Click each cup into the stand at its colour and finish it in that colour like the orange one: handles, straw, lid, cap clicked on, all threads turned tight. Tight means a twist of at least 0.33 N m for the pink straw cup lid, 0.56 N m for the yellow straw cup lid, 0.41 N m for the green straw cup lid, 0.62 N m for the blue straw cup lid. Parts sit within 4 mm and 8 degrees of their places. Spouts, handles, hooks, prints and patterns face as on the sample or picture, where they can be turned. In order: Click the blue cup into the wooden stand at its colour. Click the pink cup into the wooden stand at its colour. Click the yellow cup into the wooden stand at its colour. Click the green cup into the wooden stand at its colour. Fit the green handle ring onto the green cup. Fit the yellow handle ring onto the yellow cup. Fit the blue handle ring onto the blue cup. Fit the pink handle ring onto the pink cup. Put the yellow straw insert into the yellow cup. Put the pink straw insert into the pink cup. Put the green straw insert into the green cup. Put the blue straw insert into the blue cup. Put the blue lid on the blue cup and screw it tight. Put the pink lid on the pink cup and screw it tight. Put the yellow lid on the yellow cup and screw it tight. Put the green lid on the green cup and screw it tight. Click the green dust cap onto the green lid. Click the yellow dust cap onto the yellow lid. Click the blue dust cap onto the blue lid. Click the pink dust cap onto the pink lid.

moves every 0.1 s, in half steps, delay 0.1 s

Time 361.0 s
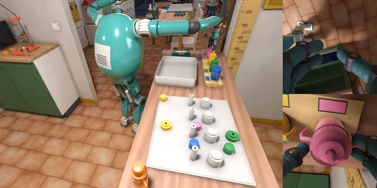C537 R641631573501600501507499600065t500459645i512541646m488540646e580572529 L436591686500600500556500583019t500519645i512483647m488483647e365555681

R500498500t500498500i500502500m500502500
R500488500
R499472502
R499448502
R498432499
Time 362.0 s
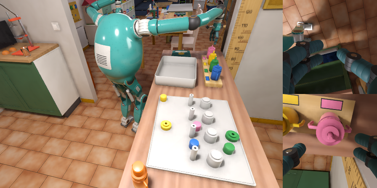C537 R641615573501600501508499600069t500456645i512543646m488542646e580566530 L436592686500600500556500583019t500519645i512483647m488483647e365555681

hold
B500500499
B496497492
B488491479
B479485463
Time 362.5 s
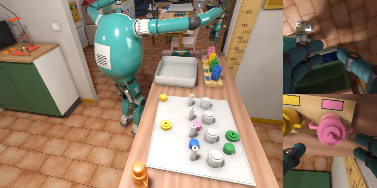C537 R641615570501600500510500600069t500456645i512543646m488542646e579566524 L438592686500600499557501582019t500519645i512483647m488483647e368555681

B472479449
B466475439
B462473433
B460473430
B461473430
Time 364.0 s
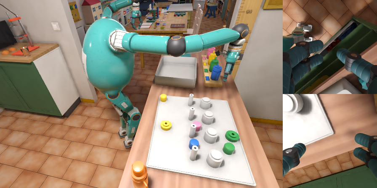C537 R607615434501600500555500584069t500456645i512543646m488542646e533566424 L482592632500600499589501546019t500519645i512483647m488483647e417555660

B487473457
B485470451
B483468447
B482466444
B482466443
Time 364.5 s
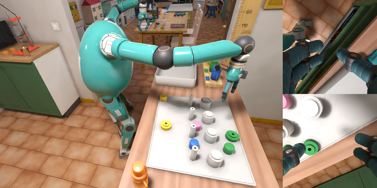C537 R585615384501600499570500572069t500456645i512543646m488542646e507566386 L499592602500600500596501528019t500519645i512483647m488483647e444555641

B483467444
B484468447
B485471452
B487475458
B490479465
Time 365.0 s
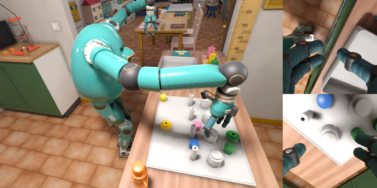C537 R555616341501600500582500558069t500456645i512543646m488542646e482566361 L510591571500600500599500510019t500519645i512483647m488483647e461555622

B492484474
B495490483
B498495493
hold
hold
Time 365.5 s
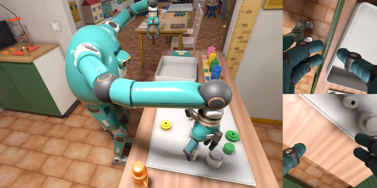C537 R537615323501600500586499550069t500456645i512543646m488542646e467566348 L513591555500600500600500501019t500519645i512483647m488483647e469555611

hold
hold
hold
R496506514500494500500
R490514533500484500500
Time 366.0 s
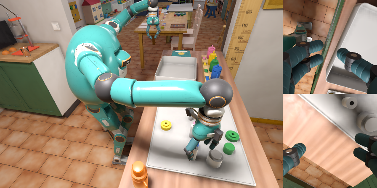C537 R538615323501600499586500550069t500456645i512543646m488542646e468566349 L513591556500600500600500502019t500519645i512483647m488483647e469555612

R485526558500468500500
R478536581500452500500
R470544598500436500500
R469546606500426500500
R469548609501418502500
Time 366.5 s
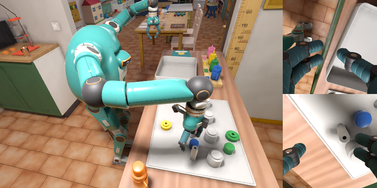C537 R533623341501600499563500578069t500456645i512543646m488542646e457566344 L513592556500600500600500502019t500519645i512483647m488483647e469555611

R469548609501414502500
R469548609501414502500
R469548606501418502500
R472548596500428500500
R476546585500440500500
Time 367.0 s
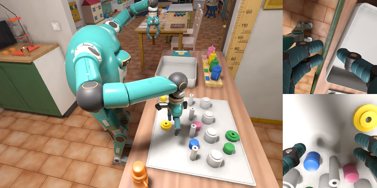C537 R524636371500600500489500599069t500456645i512543646m488542646e455570343 L513592556500600500600500502019t500519645i512483647m488483647e469555611

R480542569501456502500
R486538550501470502500
R491530530500480500500
R497520515500488500500
R499510506
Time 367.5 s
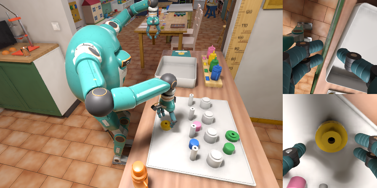C537 R519648388500600500450500587069t500456645i512543646m488542646e459577345 L513592556500600500600500501019t500519645i512483647m488483647e469555611

hold
hold
hold
R501510494
R501522492
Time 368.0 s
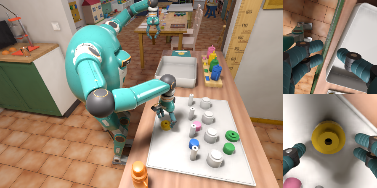C537 R519649388500600500450500586069t500456645i512543646m488542646e459578345 L513592556500600500600500502019t500519645i512483647m488483647e469555611

R501530494
R500528497
R500520500
R500512500
R500506500
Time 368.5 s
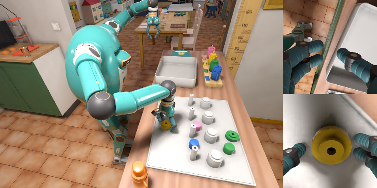C537 R519655387500600500450500586069t500456645i512543646m488542646e459581345 L513592556500600500600500502019t500519645i512483647m488483647e469555611

hold
hold
R500502500t500505500i500495500m500496500
R500504500t500512500i500488500m500488500
Rt500512500i500488500m500488500
Rt500512500i500488500m500488500
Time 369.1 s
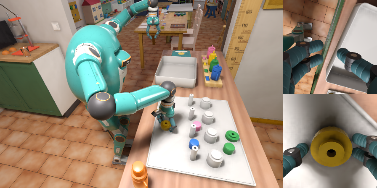C537 R519656387500600500450500586057t500463645i512537646m488537646e459581345 L513592556500600500600500502019t500519645i512483647m488483647e469555611

R500500500t500504500i500497500m500497500
Rt500518495i500487497m500487497
R500498500t500532488i500476493m500476493
R500488500t500538483i500470490m500471490
R500472500t500537485i500471491m500471491
R500448500t500538484i500468490m500468490
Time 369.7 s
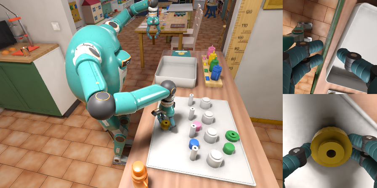C537 R519654387500600500450500586047t500469644i512533646m488533646e459581345 L513592556500600500600500501019t500519645i512483647m488483647e469555611

R500426500e496458495
R500414500
R498414501
R500432500
R500460500
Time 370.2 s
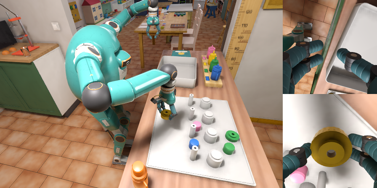C537 R519634387500600500450500586047t500469644i512532646m488532646e458571344 L513591556500600500600500502019t500519645i512483647m488483647e469555611

R500482500
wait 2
R500500500
B500501501
B502504508
B504510520
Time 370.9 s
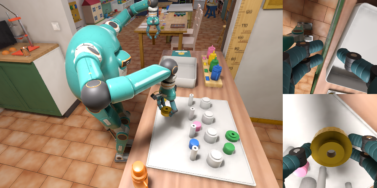C537 R519630387500600500450500586047t500469644i512532646m488532646e458569344 L513591556500600500600500502019t500519645i512483647m488483647e469555612

B507517534
B509524546
B511529556
B512532562
B512534565
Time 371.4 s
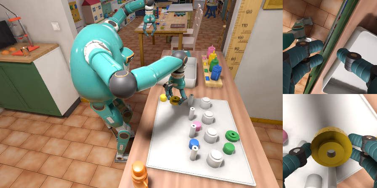C537 R535630411500600500438500578047t500469644i512532646m488532646e481569360 L506591577500600500599500516019t500519645i512483647m488483647e454555626

B512533564
B511531561
B510528554
B508522544
B506516531
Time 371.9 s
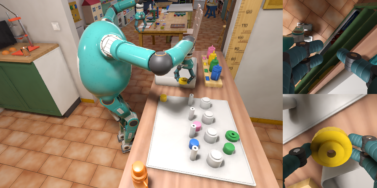C537 R555630456500600500421500562047t500469644i512532646m488532646e514569394 L488592612500600499592500538019t500519645i512483647m488483647e425555647

B504508517
B502503508
R501502496502500500500 B505504513
B511510528
B518517544
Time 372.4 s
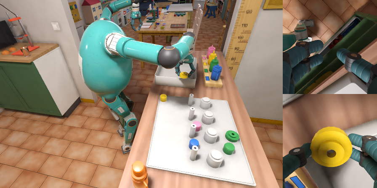C537 R559630471500600500417500556047t500469644i512532646m488532646e523569406 L480591620500600500589500545019t500519645i512483647m488483647e416555651

B523523556
B526526564
B527527569
B527527569
B526525565
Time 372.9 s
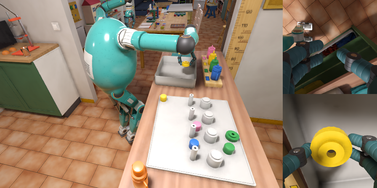C537 R571630515500600500407500537047t500469644i512532646m488532646e550569443 L463592644500600500578500563019t500519645i512483647m488483647e393555660

B523522557
B518518547
B512512533
B506506517
hold
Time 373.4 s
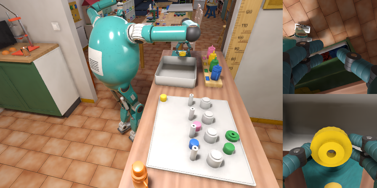C537 R574630559500600500401500517047t500469644i512532646m488532646e568569484 L441592663500600499563500578019t500519645i512483647m488483647e369555664

R501500496
hold
hold
hold
hold
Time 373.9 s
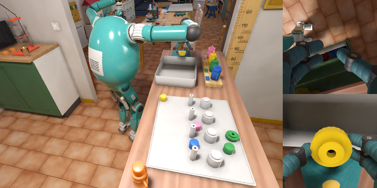C537 R574630558500600500401500517047t500469644i512532646m488532646e567569484 L441592662500600500563500578019t500519645i512483647m488483647e369555664

hold
R515492497500484500500
R532486492500464500500
R547480489500440500500
R558478488500422500500
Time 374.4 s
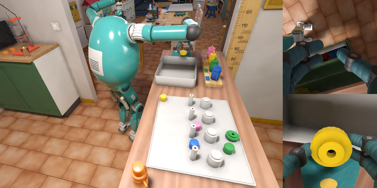C537 R577629558500600500400500504047t500469644i512532646m488532646e567568483 L441592663500600500563500578019t500519645i512483647m488483647e369555664

R560476486500412498500
R554478487498410498500
R551480488498410498500
R549482490500410500500
R547482489500410500500
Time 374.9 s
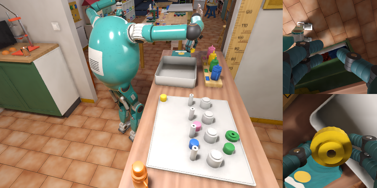C537 R592623554500600500427500431047t500469644i512532646m488532646e567567484 L441592663500600500563500578019t500519645i512483647m488483647e369555664

R547482489500410498500
R547484489498410498500
R547484489498410498500
R545484491500408498500
R547484489500408500500
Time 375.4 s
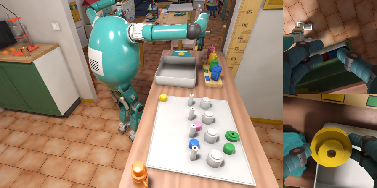C537 R607618551499600500511500401047t500469644i512532646m488532646e569567488 L441592663500600500563500578019t500519645i512483647m488483647e369555664

R547486489498410500500
R547488489500410498500
R551490488500410498500
R554494487498410500500
R558500488498410500500
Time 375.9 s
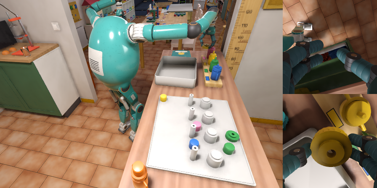C537 R620614548499600500582501443047t500469644i512532646m488532646e571568495 L441591663500600500563500578019t500519645i512483647m488483647e369555664

R560504488500412498500
R551518488500418498500
R539532490498430498500
R522534494498454498500
R508524500500478500500
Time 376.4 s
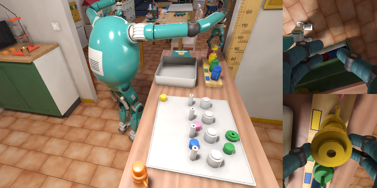C537 R633619545500600499599500512047t500469644i512532646m488532646e572570504 L441592663500600500563500578019t500519645i512483647m488483647e369555664

R502512498500492500500
R500504500
hold
hold
R498502502500500498500
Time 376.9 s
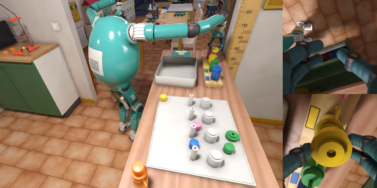C537 R634621545500600499598500518047t500469644i512532646m488532646e572570504 L441592663500600500563500578019t500519645i512483647m488483647e369555664

R496506501
R496508499500500498500
R498510500
R500510500
R500510502
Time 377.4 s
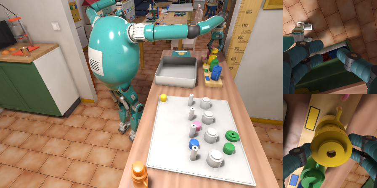C537 R633623545501600500598499518047t500469644i512532646m488532646e572571502 L441592663500600500563500578019t500519645i512483647m488483647e369555664

R500510500
R500512500
R500512500
R500510500
R500510500
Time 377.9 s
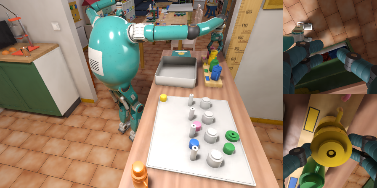C537 R633627545501600500598499518047t500469644i512532646m488532646e572573502 L441592663500600500563500578019t500519645i512483647m488483647e369555664

R500510500
R500510500
R500510500
R500512500
R500512500
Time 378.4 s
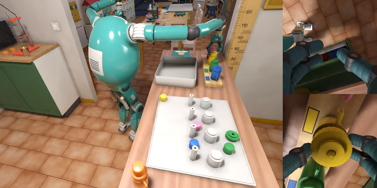C537 R633629545501600500598499518047t500469644i512532646m488532646e572574502 L441592663500600500563500578019t500519645i512483647m488483647e369555664

R500508500
hold
R502500500
R500500500
R500502500
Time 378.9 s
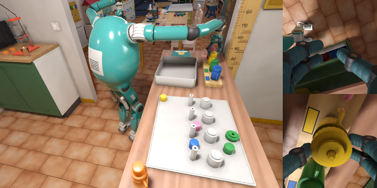C537 R633630545501600499598499518047t500469644i512532646m488532646e572574502 L441592663500600499563500578019t500519645i512483647m488483647e369555664

hold
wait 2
R500502500500502500500
R500502500500530500500
R500504500500566500500
R500504500500586498500t500537485i500468489m500468489
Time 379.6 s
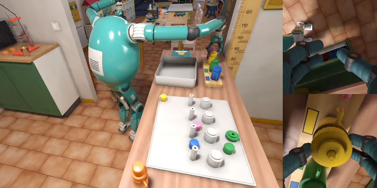C537 R633630545501600500600499509047t500469644i512532646m488532646e572574502 L441592663500600500563500578019t500519645i512483647m488483647e369555664

R500504500502590498500
R500506500502590500500
R500506500502590500500
R500504500500590500500
R500504500500592500500
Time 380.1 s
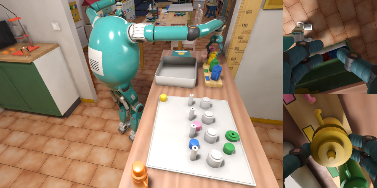C537 R633630545502600500569499428047t500469644i512532646m488532646e572574502 L441592663500600500563500578019t500519645i512483647m488483647e369555664

R500506500502590500500
R500506500502590500500
R500506500502590500500
R500506500500592500500
R498506500502590500500
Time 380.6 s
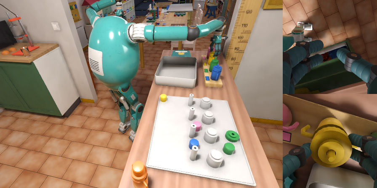C537 R634630545501600499493500400047t500468644i512532646m488532646e572575503 L441592663500600500563500578019t500519645i512483647m488483647e369555664

R498506500502588500500
R498504500502590500500
R500506500502592500500
R500506500502592498500
R498504500502592498500
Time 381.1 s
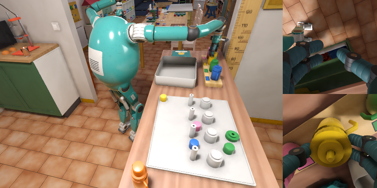C537 R634630545501600499426500432047t500468645i512532646m488532646e572575503 L441592663500600500563500578019t500519645i512483647m488483647e369555664

R500504500502592500500
R500504500502590500500
R500504500502588498500
R500506500502590498500
R500504500500592498500
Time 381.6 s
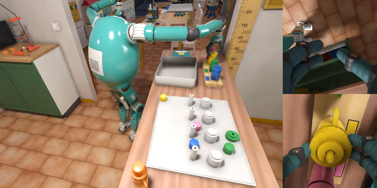C537 R634630545501600500400501509047t500468645i512532646m488531646e572575503 L441592663500600500563500578019t500519645i512483647m488483647e369555664

R500504500500590500500
R500506500502590500500
R500506500502590498500
R500506500500590498500
R500506500500592500500
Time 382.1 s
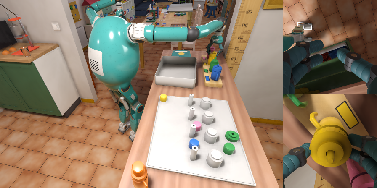C537 R634630545501600500440501580047t500468645i512532646m488531646e572576502 L441591663500600500563500578019t500519645i512483647m488483647e369555664

R500504500500592500500
R500506500502590500500
R500506500502588500500
R500506500500590500500
R500504500500586500500
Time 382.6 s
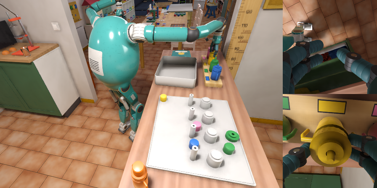C537 R633631545501600499528500596047t500468645i512532646m488532646e572577503 L441592663500600500563500578019t500519645i512483647m488483647e369555664

R500504500500554498500
R500504500500520498500
hold
hold
R500502500500498500500t500530490i500476493m500476493
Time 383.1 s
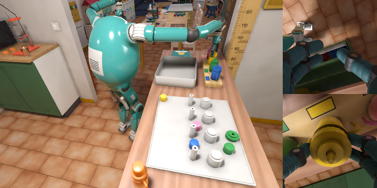C537 R633631545502600499557500582047t500468645i512532646m488532646e572577502 L441592663500600500563500578019t500519645i512483647m488483647e369555664

R500500500500496500500t500510498i500492499m500492499
R500500500500492500500t500499500i500501500m500501500
R500500500500482500500t500498500i500502500m500502500
R500500500500448500500t500497500i500503500m500503500
R500500500500412500500t500496500i500503500m500503500
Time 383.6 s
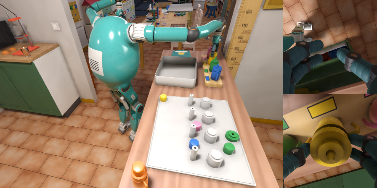C537 R633630545501600499546500589052t500465645i512534646m488534646e572577502 L441591663500600500563500578019t500519645i512483647m488483647e369555664

R502500500498396502500t500493500i500506500m500506500
R502500498498392502500t500493500
R500502500498392500500t500496500
R500502500498392500500
R500500500498392502500
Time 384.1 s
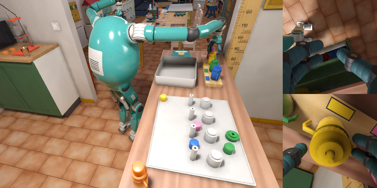C537 R633631545502600499461501592065t500458645i512540646m488540646e572576502 L441591663500600500563500578019t500519645i512483647m488483647e369555664

R502500502498392502500t500500501
R502502500498392500500
R500500500498392500500
R500500500498392500500
R500500502498392500500i500500501
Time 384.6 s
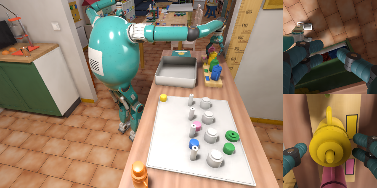C537 R634631545501600499400501505065t500458646i512540646m488540646e572575502 L441591663500600500563500578019t500519645i512483647m488483647e369555664

R500500502498392502500
R500500502498390502500
R500500502498390500500
R500500500498392500500
R500502500498394500500
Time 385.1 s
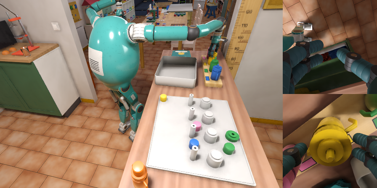C537 R634630546502600499444500417065t500458646i512540647m488540646e572574503 L441592663500600500563500578019t500519645i512483647m488483647e369555664

R498502500498392502500
R498500500498392502500
R500500500498392500500
R500500500498392500500
R498500500498392502500
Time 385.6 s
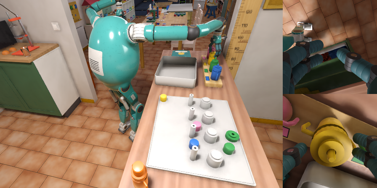C537 R633631546502600499531499405065t500458646i512540647m488540646e572574502 L441592663500600500563500578019t500519645i512483647m488483647e369555664

R498500500498392502500
R500500498498400500500
R500500498500436500500
hold
R500500500500496500500
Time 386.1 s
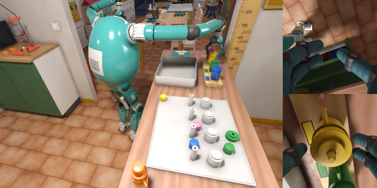C537 R633631545501600500593498465065t500458646i512540647m488540646e572573502 L441592663500600500563500578019t500519645i512483647m488483647e369555664

hold
hold
R500500500500502500500t500504500i500496500m500496501
R500500500500504500500t500512500i500488500m500488501
R500500500500506500500i500488500m500488500
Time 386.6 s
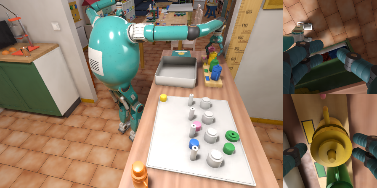C537 R633630545502600499594498465064t500459646i512540647m488540646e572573502 L441592663500600500563500578019t500519645i512483647m488483647e369555664

R500500500500508500500t500504500i500497500m500497500
R500502500500516500500t500508497i500494498m500493498
R500504502500544500500t500524492i500482495m500481495
R500504500502572500500t500537484i500471490m500470490
R500506500502586500500
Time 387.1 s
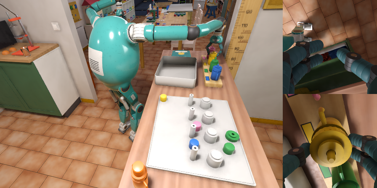C537 R633631545502600499586498448049t500467645i512533646m488533647e572574502 L441592663500600500563500578019t500519645i512483647m488483647e369555664

R500506500502588500500t500538484i500468490m500468490
R500504500502588500500
R500506500502588500500
R500506500502588500500
R500506500502588500500
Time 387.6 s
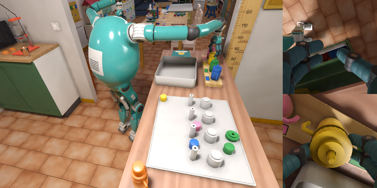C537 R634631545502600499521499402047t500468645i512532646m488532646e572574502 L441592663500600500563500578019t500519645i512483647m488483647e369555664

R500506500502588500500
R500506500502588500500
R500506500504588501500
R500506500504588499500
R500504500502588498500
